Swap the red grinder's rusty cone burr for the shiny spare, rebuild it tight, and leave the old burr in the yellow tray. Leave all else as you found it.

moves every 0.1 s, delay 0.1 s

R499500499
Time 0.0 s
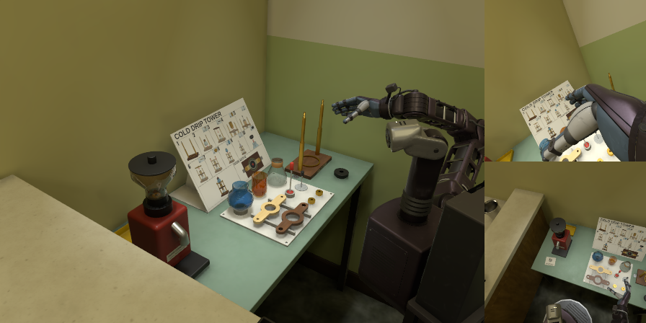C530 R575618520409540491489496599081t513490603i518589604m503590605r489590602l476588586e675634515

R499499499
R499496499e501497500
R499492499e501493500
R499487499e501488500
R499484499e501485500
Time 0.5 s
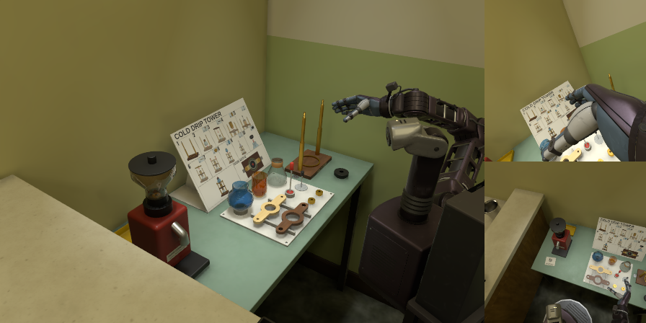C530 R575616520409540491489496599081t513490603i518589604m503590605r489590602l476588586e675633515

R499480500e501481500
R499477500e501478500
R499474499e500475500
R499471499e499474500
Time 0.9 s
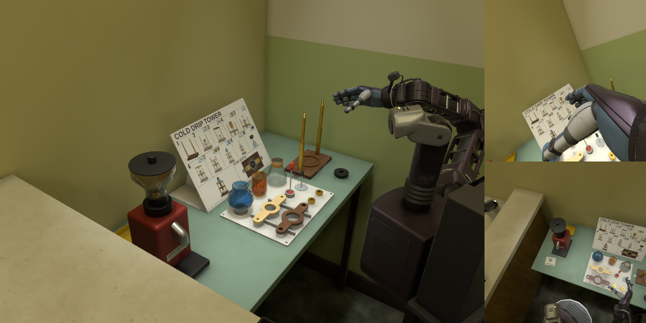C530 R575608520409540491489496599081t513490603i518589604m503590605r489590602l476588586e675625515

R499472499e500475499
R499475499e500477499
R499479499e501480500
R499478499e501479500
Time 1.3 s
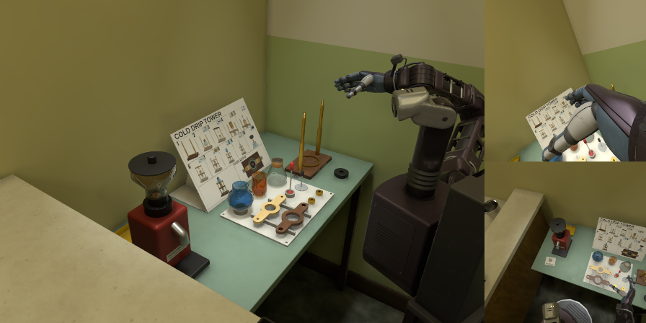C530 R575598520409540491489496599081t513490603i518589604m503590605r489590602l476588586e675615515

R499478500e501479500
R499478499e501479500
R499477499e501479500
R499478499e501479500
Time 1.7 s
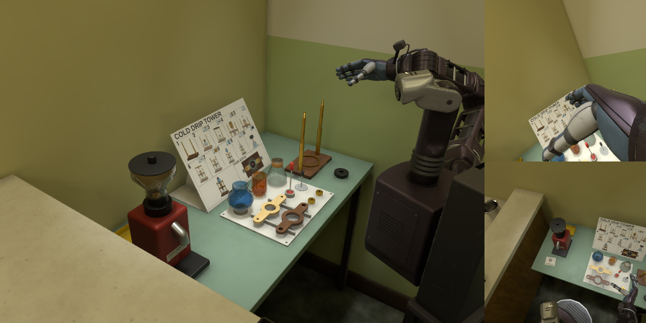C530 R575589520409540491489496599081t513490603i518589604m503590605r489590602l476588586e675606515

R499478499e501479500
R499479499e502479500
R499477499e501478500
R499477499e501478500
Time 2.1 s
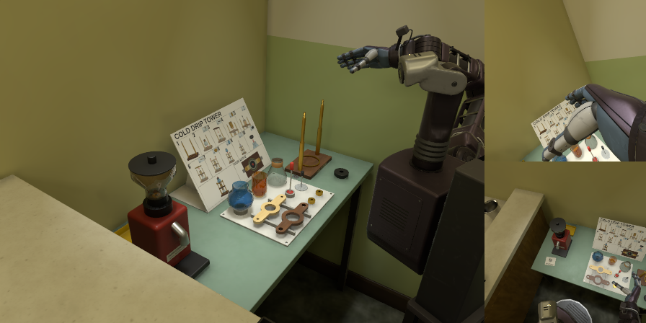C530 R575580520409540491489496599081t513490603i518589604m503590605r489590602l476588586e675598515

R499476499e501478500
R499477500e501478499
R499478500e501479499
R499479499e501480500
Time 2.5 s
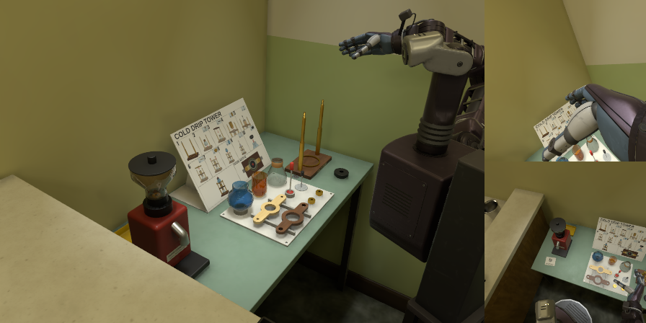C530 R575571520409540491489496599081t513490603i518589604m503590605r489590602l476588586e675588515

R499479499e501479500
R499478499e501479500
R499478499e501479500
R499477499e501479500
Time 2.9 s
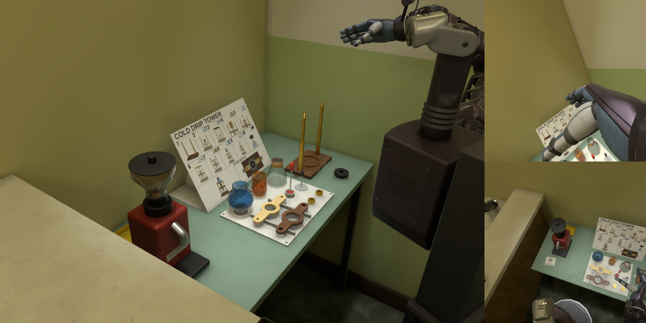C530 R575562520409540491489496599081t513490603i518589604m503590605r489590602l476588586e675580515

R499478499e501479500
R499478499e501478500
R499478499e501478500
R499477499e501477499
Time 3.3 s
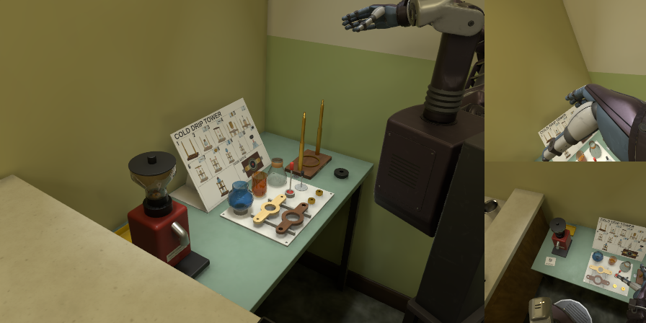C530 R575553520409540491489496599081t513490603i518589604m503590605r489590602l476588586e675571515

R499477499e501478499
R499477499e501478500
R499477499e501478500
R499477499e501477500
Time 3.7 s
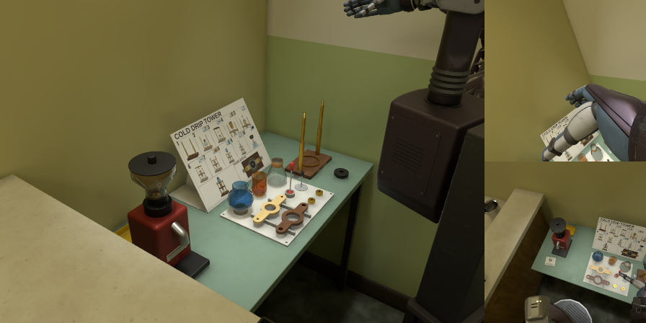C530 R576544520409540491489496599081t513490603i518589604m503590605r489590602l476588586e675562515

R499479499e502478500
R499482499e502480500
R498486499e502484500
R498490499e500490500
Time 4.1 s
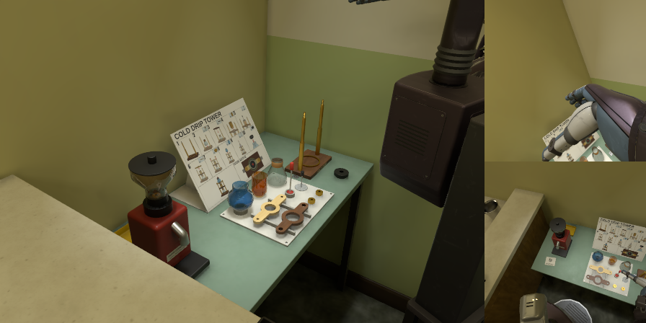C530 R576536520409540491489496599081t513490603i518589604m503590605r489590602l476588586e675553515

R499494499e501496499
hold
hold
hold
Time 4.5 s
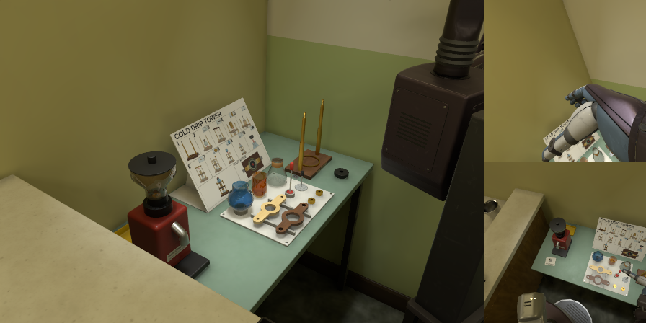C530 R576534520409540491489496599081t513490603i518589604m503590605r489590602l476588586e675550515

B500501502
B502502509
B503504520
B505507532
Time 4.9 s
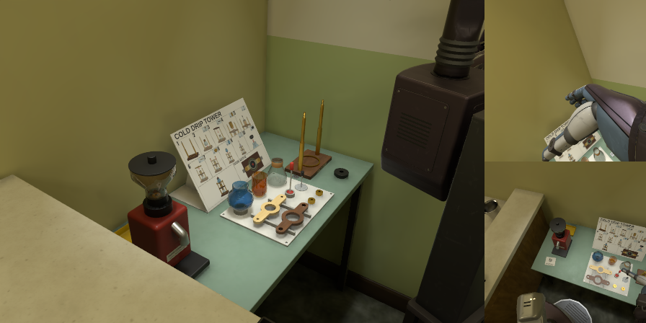C530 R574533519409540490488496599081t513490603i518589604m503590605r489590602l476588586e674550515

B507510542
B509512551
B510514560
B510516568
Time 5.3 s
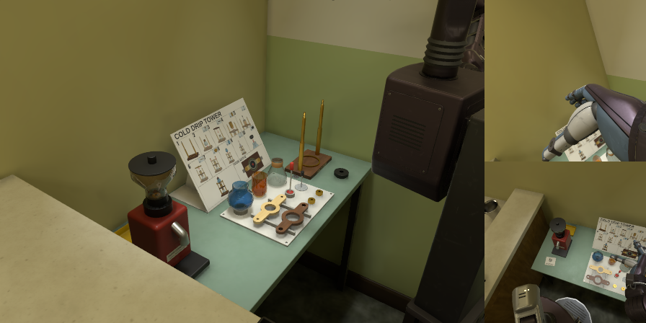C530 R556533515411540479475496597081t513490603i518589604m503590605r489590602l476588586e659550522

B511518573
B512519579
B513519582
B513520585
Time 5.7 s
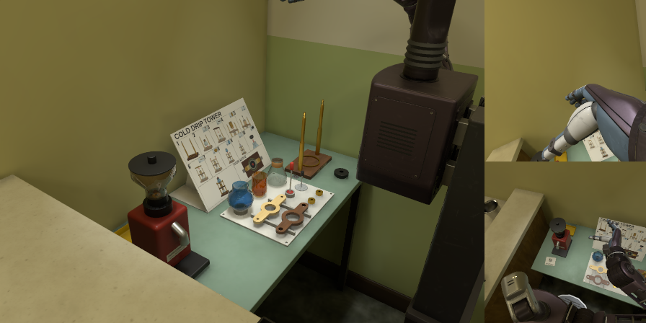C530 R529533502417540460455496589081t513490603i518589604m503590605r489590602l476588586e629550530

B513520584
B513520584
B512520583
B512519579
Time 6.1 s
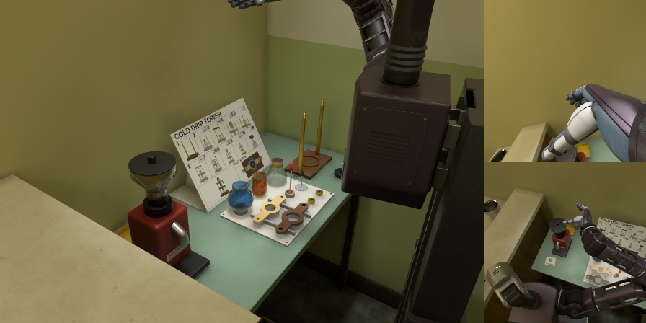C530 R502533480429540442435496576081t513490603i518589604m503590605r489590602l476588586e592550532

B511518574
B511516567
B509514559
B508511550
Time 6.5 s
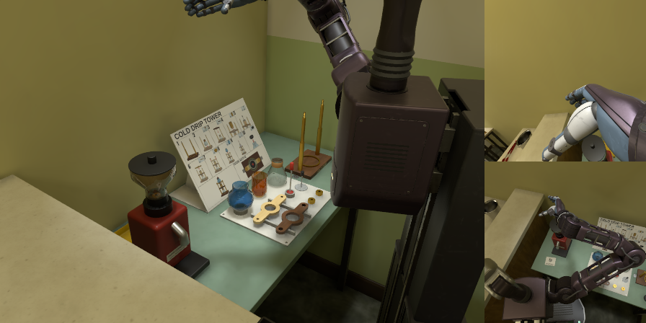C530 R483533457443540428421496561081t513490603i518589604m503590605r489590602l476588586e560550526

B507509541
B505507531
B503505520
B501502509
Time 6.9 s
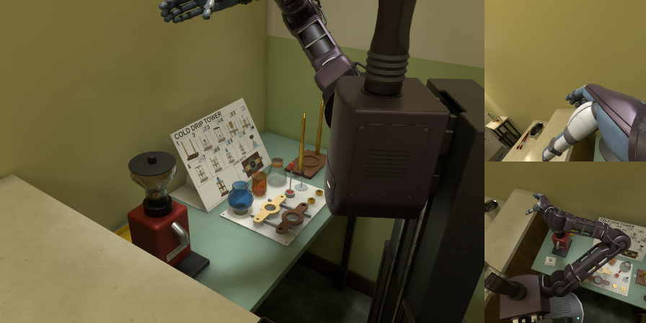C530 R475534444451540423415496552081t513490603i518589604m503590605r489590602l476588586e542550520

hold
hold
hold
hold
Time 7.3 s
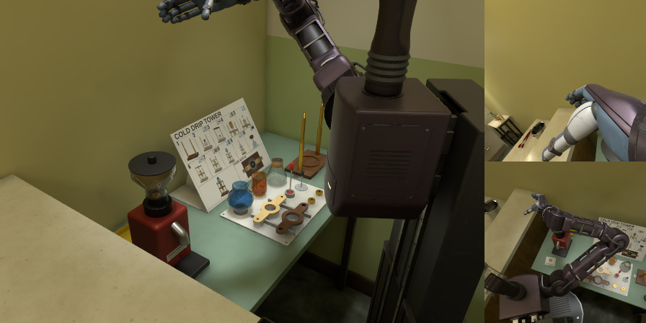C530 R476533443451540422414496552081t513490603i518589604m503590605r489590602l476588586e540550519

hold
hold
Rr500495501l500499500
Ri501500500m501500500r500472498l501485506
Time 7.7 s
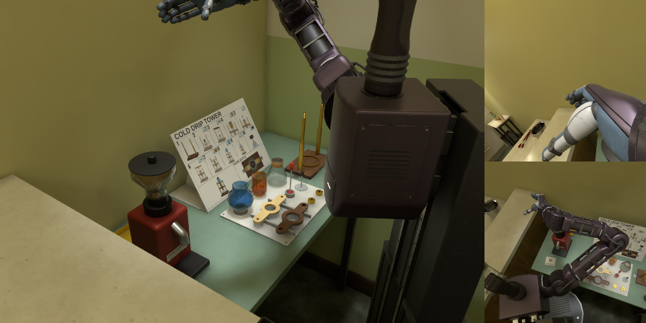C530 R475533442451540422414496552081t513490603i518589604m503590605r489590602l476588586e540550518

Ri502500500m502500500r501448478l504459500
Rr502454460l506448478
Rr501476459l504464462
Rr501494478
